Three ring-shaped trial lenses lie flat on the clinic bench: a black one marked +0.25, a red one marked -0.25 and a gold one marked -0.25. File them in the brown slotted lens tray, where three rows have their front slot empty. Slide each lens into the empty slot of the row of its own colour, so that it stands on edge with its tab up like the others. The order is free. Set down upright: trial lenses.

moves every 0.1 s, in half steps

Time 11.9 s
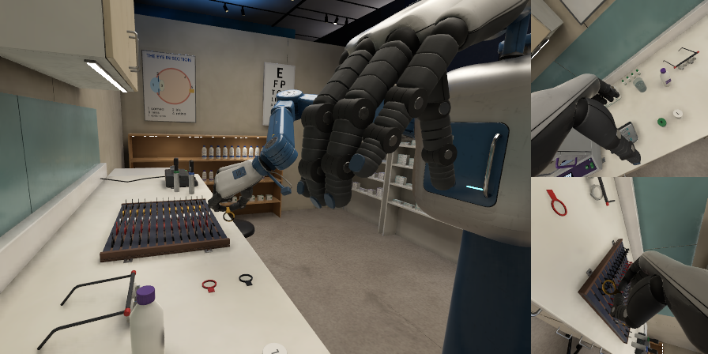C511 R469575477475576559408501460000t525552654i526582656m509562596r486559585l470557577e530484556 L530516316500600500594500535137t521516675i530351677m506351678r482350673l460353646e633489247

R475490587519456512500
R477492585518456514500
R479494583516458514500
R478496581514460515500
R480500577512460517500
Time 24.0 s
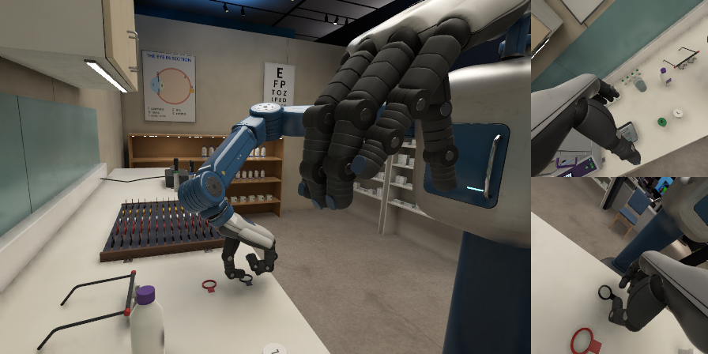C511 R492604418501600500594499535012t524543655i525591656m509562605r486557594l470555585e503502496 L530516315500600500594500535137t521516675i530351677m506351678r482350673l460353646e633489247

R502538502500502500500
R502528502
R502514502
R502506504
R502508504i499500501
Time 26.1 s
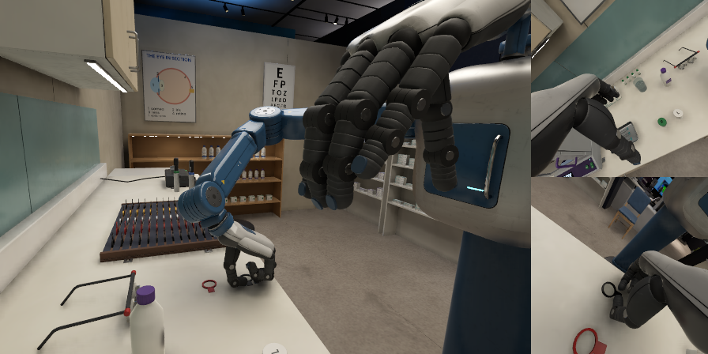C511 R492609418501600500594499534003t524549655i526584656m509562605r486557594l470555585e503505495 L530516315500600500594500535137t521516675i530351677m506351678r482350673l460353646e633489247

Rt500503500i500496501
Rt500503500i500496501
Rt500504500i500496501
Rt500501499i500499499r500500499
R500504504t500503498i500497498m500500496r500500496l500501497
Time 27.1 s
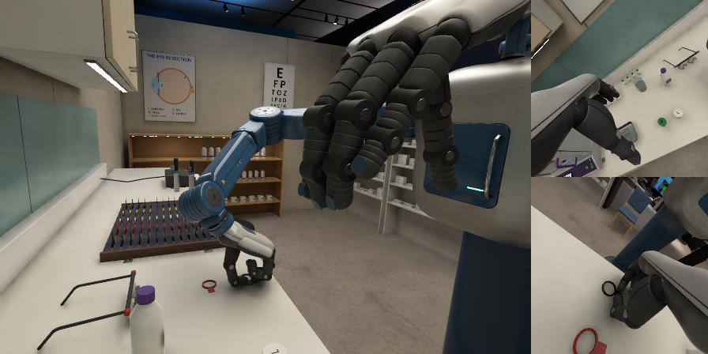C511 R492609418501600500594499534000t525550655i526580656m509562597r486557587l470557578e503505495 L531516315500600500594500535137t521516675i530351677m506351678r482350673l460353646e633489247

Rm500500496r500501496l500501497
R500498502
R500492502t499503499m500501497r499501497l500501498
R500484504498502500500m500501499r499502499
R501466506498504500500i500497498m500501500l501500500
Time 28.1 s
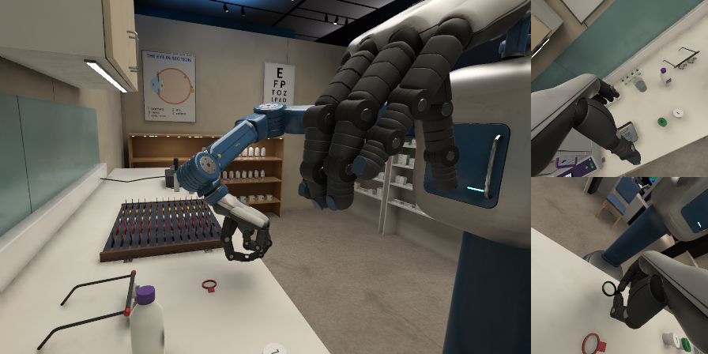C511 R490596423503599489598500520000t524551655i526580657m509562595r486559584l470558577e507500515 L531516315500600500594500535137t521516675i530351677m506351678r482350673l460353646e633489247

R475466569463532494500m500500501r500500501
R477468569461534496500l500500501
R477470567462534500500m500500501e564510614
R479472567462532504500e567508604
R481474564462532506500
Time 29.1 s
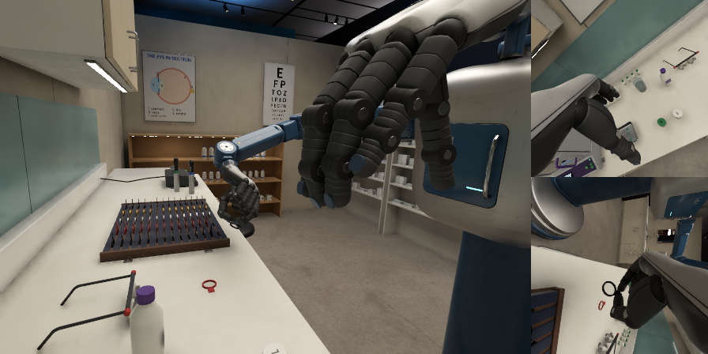C511 R476580456467567434590501456000t524550655i526580657m509562596r486559586l469558578e548504573 L530516316500600500594500535137t521516675i530351677m506351678r482350673l460353646e633489247

R486490560470534521500
R488494558470534523500
R488500558472534525500
R488504556475534527500
R489506551479534526500
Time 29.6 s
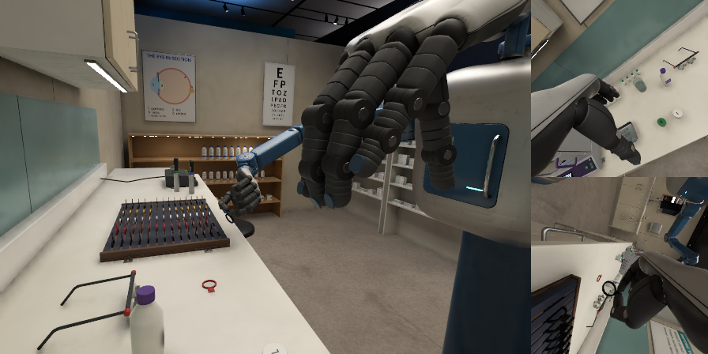C511 R470577471435540435571503430000t524550655i526580657m509562596r486559586l469558578e569501585 L530516316500600500594500535137t521516675i530351677m506351678r482350673l460353646e633489247

R491508547481532526500
R491508545483530528500
R488510543487530528500
R490518537489528525500
R487536528491524525500
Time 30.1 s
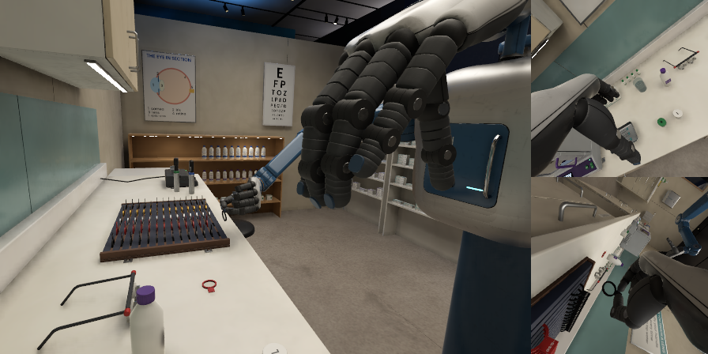C511 R465578483414516451551505414000t524550655i526580656m509562596r486559586l469558578e576500589 L530516316501600500594500535137t521516675i530351677m506351678r482350673l460353646e633489247

R484550520492518523500
R487546507494510519500
R492536501
R498520498501502506500
R502506498
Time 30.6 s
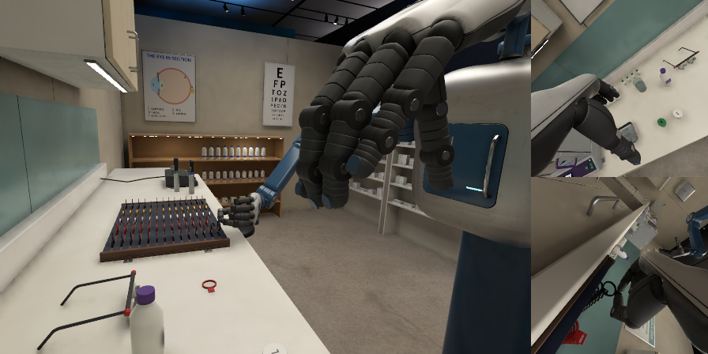C511 R461589487409500459541507409000t524550655i526580656m509562596r486559586l469558578e568506585 L530516316501600500594500535137t521516675i530351677m506351678r482350673l460353646e632489247

hold
hold
R502498498
hold
hold
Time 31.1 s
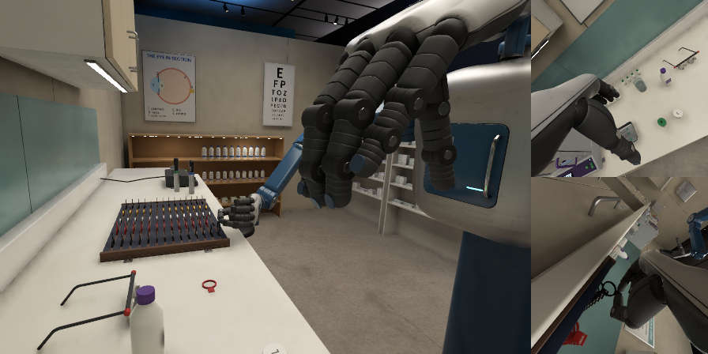C511 R461589487409499460540507409000t524550655i526580656m509562596r486559586l469558578e568506585 L530516316501600500594500535137t521516675i530351677m506351678r482350673l460353646e633489247

hold
hold
hold
R504496498
R504496496
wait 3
R502498498
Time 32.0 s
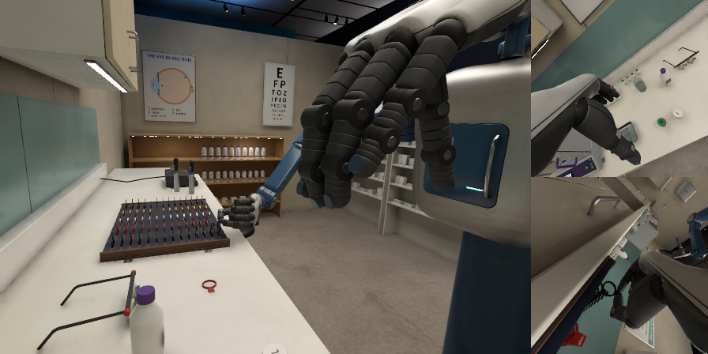C511 R461589486409499460540507409000t524550655i526580656m509562596r486559586l469558578e568506585 L530516316501600500594500535137t521516675i530351677m506351678r482350673l460353646e633489247

R502500498498502498500
R502502496498504498500
R504504496498506498500
R504504496
R504506498
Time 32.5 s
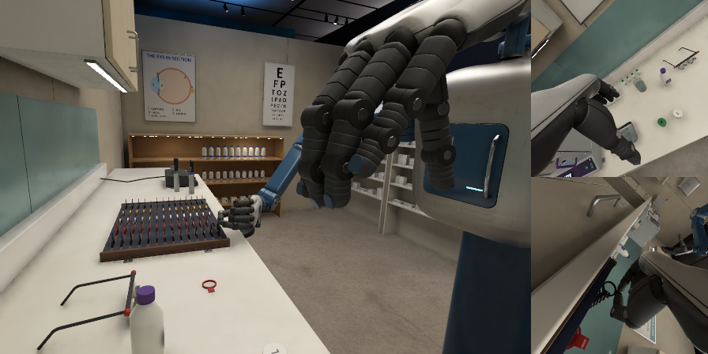C511 R461590486407500463537505407000t524550655i526580656m509562596r486559586l469558578e567507584 L530516316501600500594500535137t521516675i530351677m506351678r482350673l460353646e633489247

R502506498
R502508498
R502508498
R504506500
R504506500e487504493
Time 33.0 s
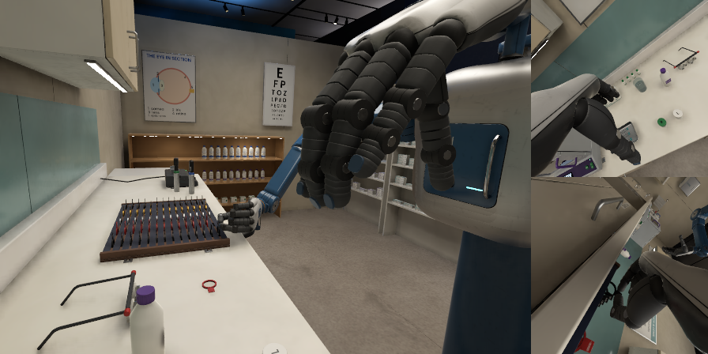C511 R461593486407500462538505407000t524550655i526580656m509562596r486559586l469558578e566508584 L530516316501600500594500535137t521516675i530351677m506351678r482350673l460353646e633489247

R502506500e487502493
R502506498e487504493
R504508498
R502504498
hold
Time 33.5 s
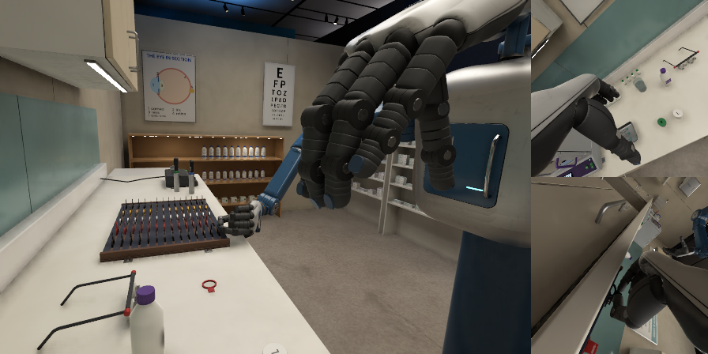C511 R461595486407500462538505407000t524550655i526580656m509562596r486559586l469558578e564508583 L530516316501600500594500535137t521516675i530351677m506351678r482350673l460353646e633489247

hold
Rm500500501
Rt500501500i500499500
Rt500499500i500501500m500500499
Rm500500499
Ri500501500
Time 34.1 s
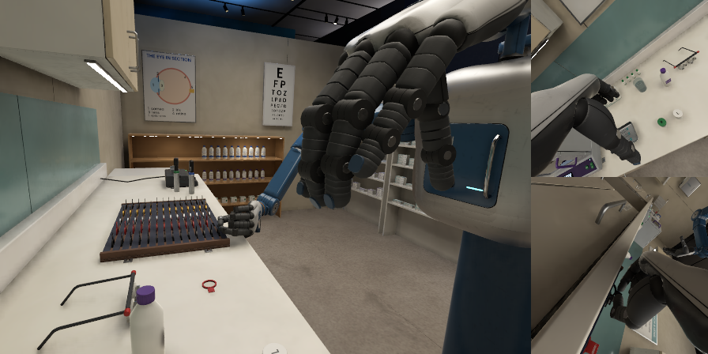C511 R461596486407500462537505407001t524550655i526581656m509562595r486559586l469558578e564508583 L530516316501600500594500535137t521516675i530351677m506351678r482350673l460353646e633489247

Rt500498500i499503500m500500502r500500501l500500501
Rt500495500i499506500m500500503r500498504l500500502
Rt500496500i499506500r500498505
Rt500498500m500500503r500498504l500500502
Rm499500503r500500503l500500502
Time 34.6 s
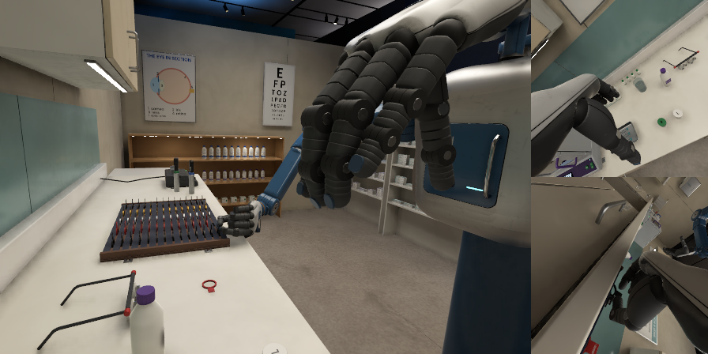C511 R461596486407500463537505407008t524545655i525588657m509562599r486557591l469557580e564508583 L530516316501600500594500535137t521516675i530351677m506351678r482350673l460353646e633489247

Rm499500503r500500503l500500502
Rm500500503l501500502
Rm500500503
Rm500500503l501499501
Rm500500503l500499501
Rl500499501
R510490503t500497500i500502500
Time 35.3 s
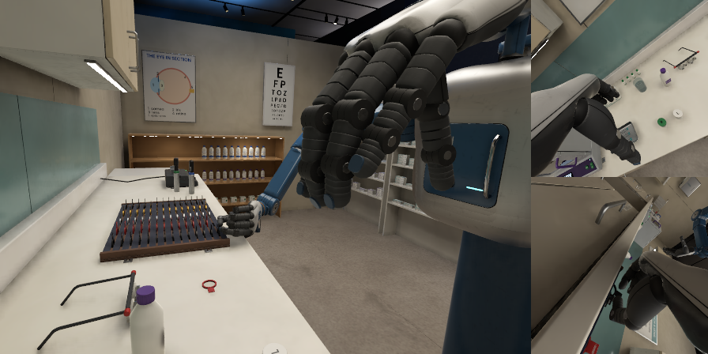C511 R461595486407500462537505407008t524545655i525588657m509561605r486557593l469556583e564508583 L530516316501600500594500535137t521516675i530351677m506351678r482350673l460353646e633489247

R523480508502500498500l501499501
R537466506503498492500
R547452503505492485500
R537452490508484481500
R515466474512478477500
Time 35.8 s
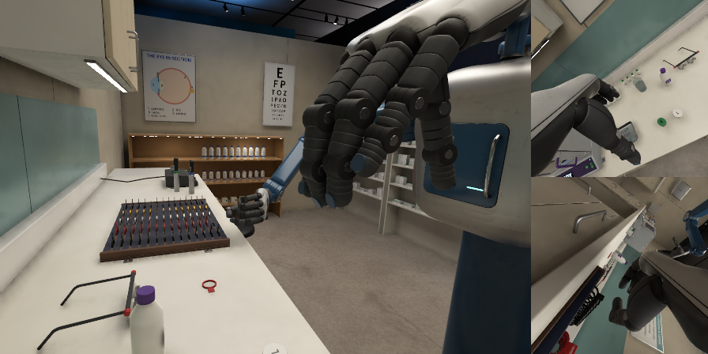C511 R470587486410511458543505410012t524543655i525590657m509562605r486557594l470555584e575501588 L531516316501600500594500535137t521516675i530351677m506351678r482350673l460353646e633489247

R500478462511476475500
R494482460512476477500
R496482460514476476500
R496480460516476478500
R497480456516476478500
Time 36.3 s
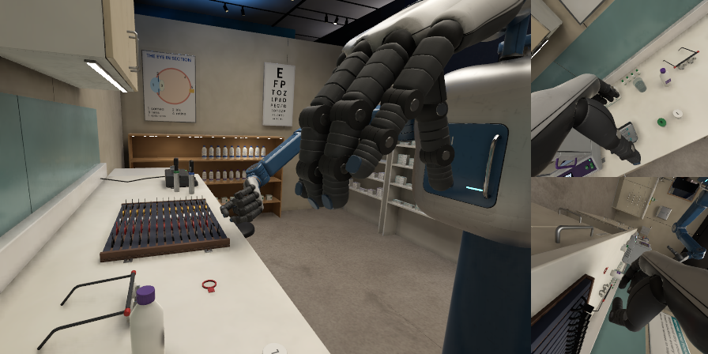C511 R470584474427537442564504423012t524543655i525590657m509562605r486557594l470555584e572501587 L530516316501600500594500535137t521516675i530351677m506351678r482350673l460353646e632489247

R497480450520474476500
R494482446523470473500
R492482439527468473500
R491484431531466473500
R490484425535464474500
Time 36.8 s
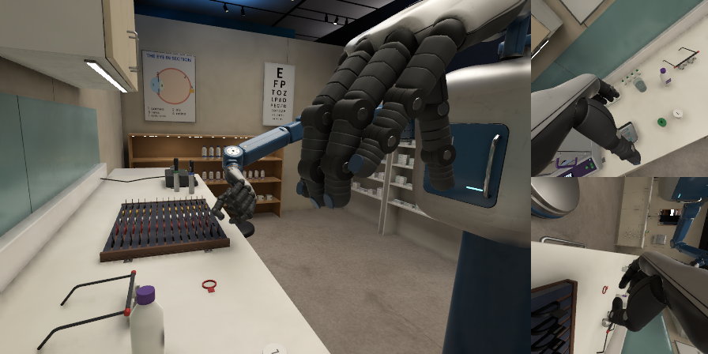C511 R470581458458565437584502446012t524543655i525590657m509562605r486557594l470555584e553504576 L530516316501600499594500535137t521516675i530351677m506351678r482350673l460353646e632489247

R492486422538462478500e373494399
R494490420538464482500e373486385
R496494420539466484500e385492379
R498500422539466486500e394498370
R498504422537466490500e401496360
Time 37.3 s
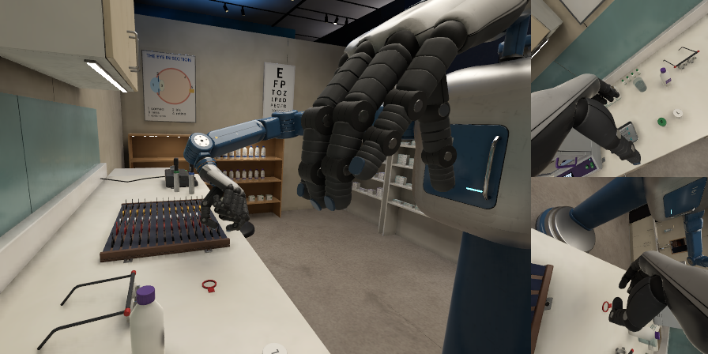C511 R469581439489588454598501478012t524543655i525590657m509562605r486557594l470555584e524503548 L530516316501600499594500535137t521516675i530351677m506351678r482350673l460353646e633489247

R497506418536466494500e410486351
R501516417536466496500
R501520417536466498500
R501522417534466500500
R503522417535466504500
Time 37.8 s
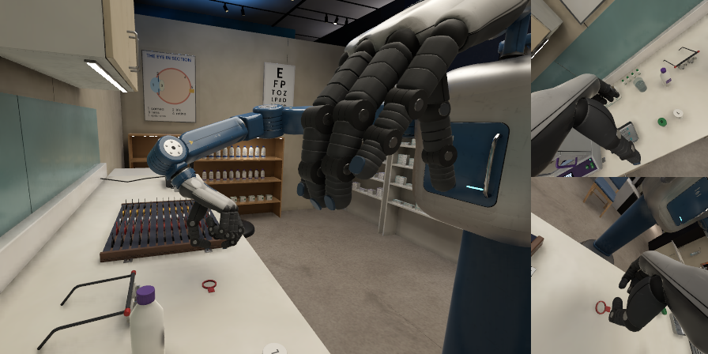C511 R469587419502598482599500510012t524543655i525590657m509562605r486557594l470555584e505501509 L530517315501600500594500535137t521516675i530351677m506351678r482350673l460353646e633489247

R506528425533468507500
R506540439527468507500
R506548459517472506500
R504546479509480505500
R502534496504488504500
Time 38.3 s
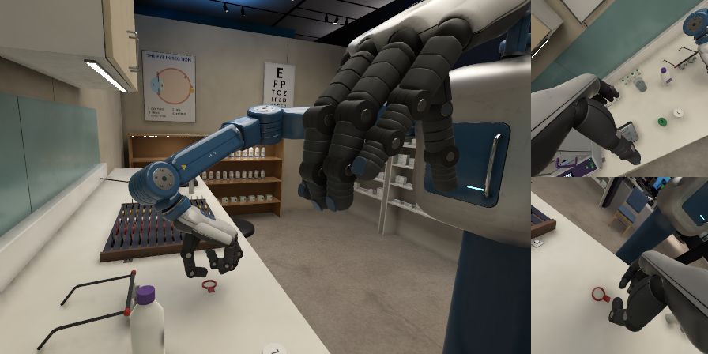C511 R469598408501600500594500534012t524543655i525590657m509562605r486557594l470555584e502504479 L530517315501600500594500535137t521516675i530351677m506351678r482350673l460353646e633489247

R502518502500494502500
R502506502
hold
R502498502500500502500
R502498502
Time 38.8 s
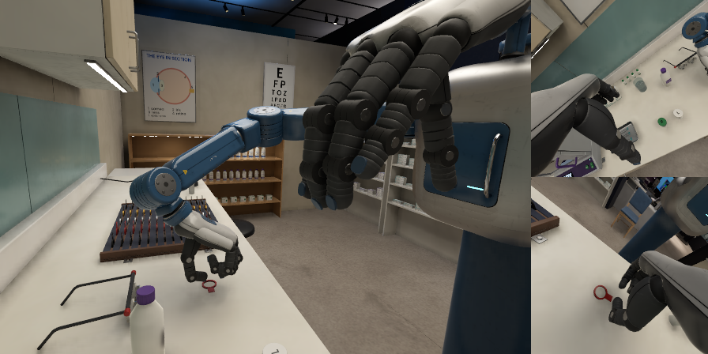C511 R469600408499600500594501535012t524543655i525590657m509562605r486557594l470555584e502505478 L530516315500600500594500535137t521516675i530351677m506351678r482350673l460353646e633489247

hold
R502498502
hold
R502500504
hold
R500498504
hold
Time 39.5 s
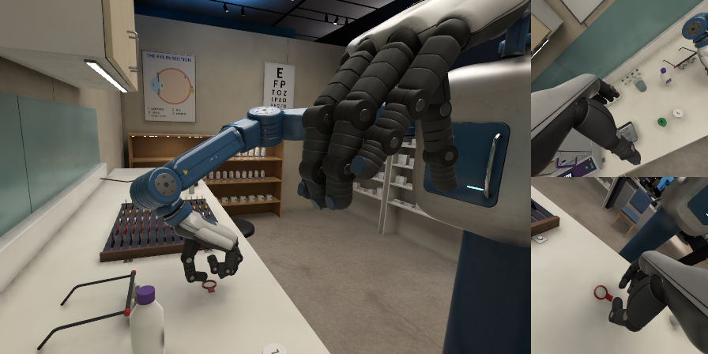C511 R469600408499600500594501535012t524543655i525590657m509562605r486557594l470555584e502505478 L530516315501600500594500535137t521516675i530351677m506351678r482350673l460353646e633489247

hold
R501512506
R499528510
R499538512500502500500
R499534508
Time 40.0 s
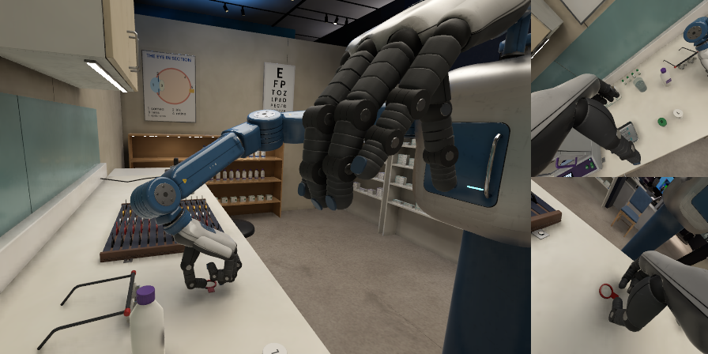C511 R468607410500600500594500535012t524543655i525590657m509562605r486557594l470555584e502508478 L530516315500600500594500535137t521516675i530351677m506351678r482350673l460353646e633489247

R501526506500502500500
R500514504
R500504502
hold
hold
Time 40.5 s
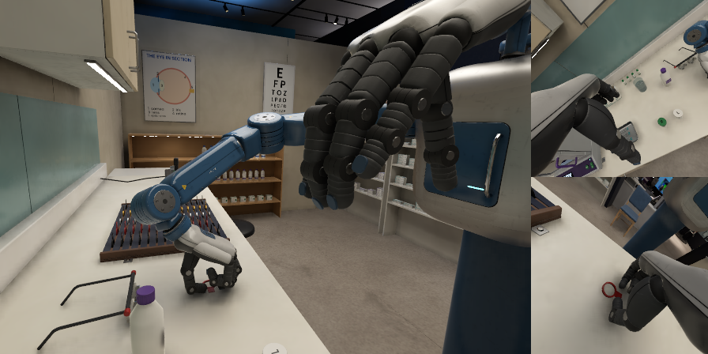C511 R468609410500600500594500534012t524543655i525590656m509562605r486557594l470555584e502511477 L531516315500600500594500535137t521516675i530351677m506351678r482350673l460353646e633489247

hold
Rt501505500i500497501
Rt500507500i500496501
R500502504i500496501
Ri500496501
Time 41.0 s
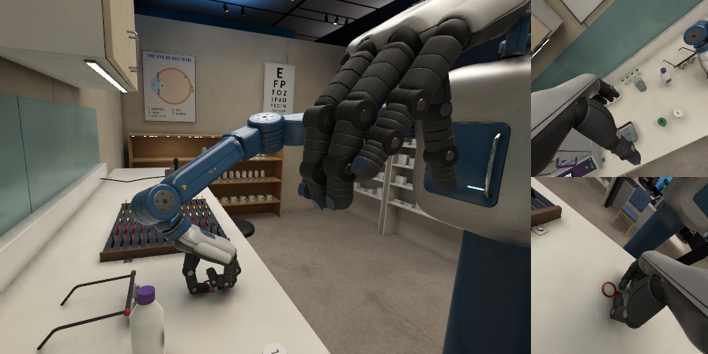C511 R468609410500600500594500534004t524549655i525587656m509562605r486557594l470555584e502511477 L531516315500600500594500535137t521516675i530351677m506351678r482350673l460353646e633489247

R500502504i500496501
Rt500502500i500496501
Rt500503500i500496501
Rt500503500i500496501
Rt500504500i500496501
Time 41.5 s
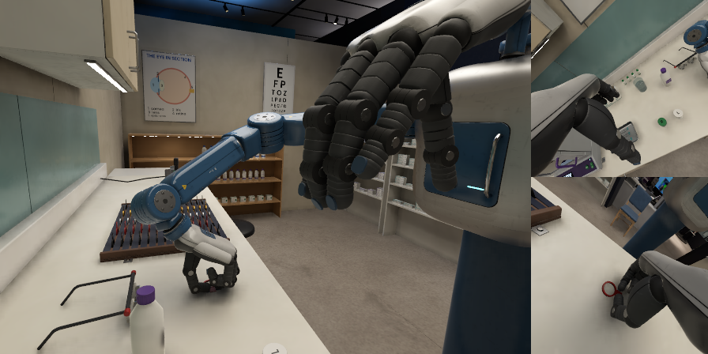C511 R469609410500600500594500534000t524551655i526582657m509562605r486557594l470555584e502511477 L531516315500600500594500535137t521516675i530351677m506351678r482350673l460353646e633489247

Rt500501499i500499500m500500499
Rt501502498i501497498m500500496r500500496l500501497
R500502504m500499495l501501496
Rt500504498i500496499m500500495r500500496
Rm500500495r500500496l501501497
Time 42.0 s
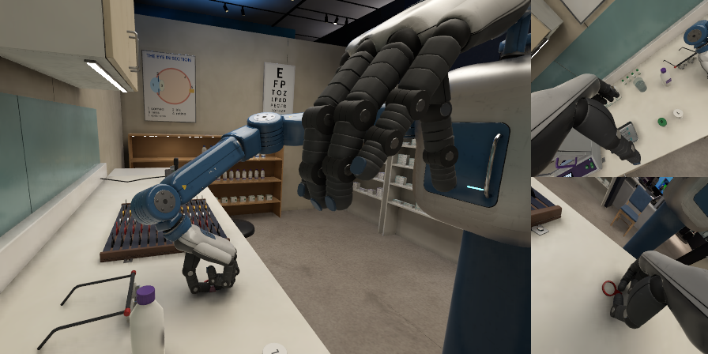C511 R468609410500600500594500534000t525551654i526582656m509561600r486557590l470556581e502511477 L530517315501600500594500535137t521516675i530351677m506351678r482350673l460353646e633489247

Rm500500496r500500496l500501497
Rm500500496r500501496l500501497
Rm500500496r500501496l500501497
R502494502t500503499m500501497l500501497
R500486504500502500500m500502498r499502498
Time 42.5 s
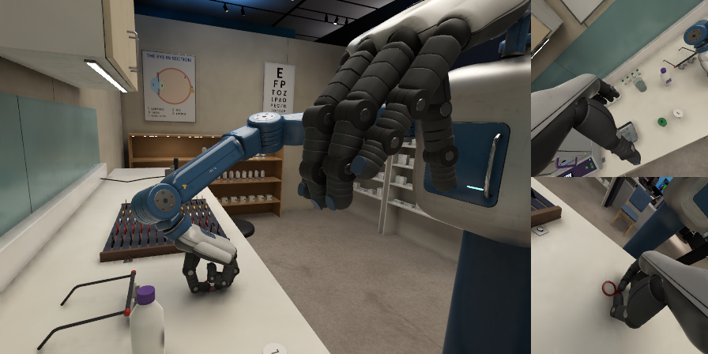C511 R469609410500600500594500534000t525551654i526581657m509562593r486558583l469558575e502510477 L530516315500600500594500535137t521516675i530351677m506351678r482350673l460353646e633489247

R498474504498504500500i501497499m500501500l501500500
R501458506498506500500m500500501r499501500
R500446520494510499500m500500502r500500501l500499502
R494442543485518494500t499502499r500500501
R489446566475524493500m500500502r500500501
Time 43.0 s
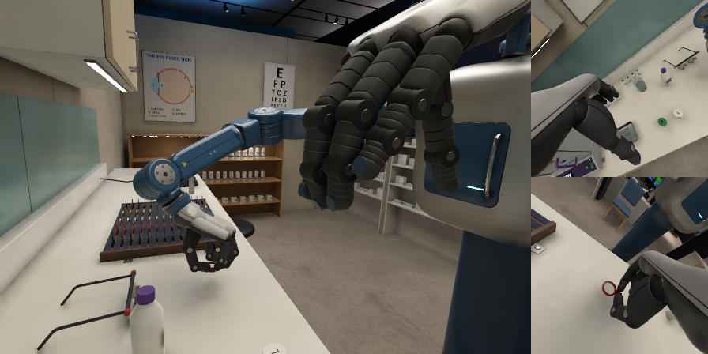C511 R468598414501600495597501525000t525552654i526581657m509563594r486559584l469558576e502505488 L531516315500600500594500535137t521516675i530351677m506351678r482350673l460353646e633489247

R487456584467530491500r500500501
R486464594463532492500l501500501
R486466596461534494500r500500501
R488468594462534498500
R492470593462532502500m500500501e562508632
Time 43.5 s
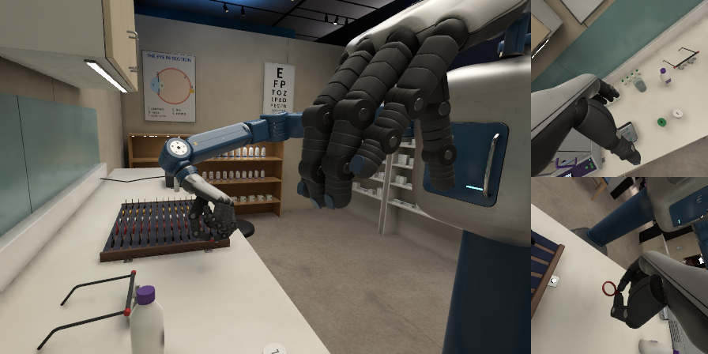C511 R464587437497592460600500493000t524551654i526581657m509563596r486559585l469558577e512506527 L530516316500600500594500535137t521516675i530351677m506351678r482350673l460353646e633489247

R493472591462532504500e569506623
R493474591462534506500
R493478591463534508500
R495482591463532512500
R497484589463532514500
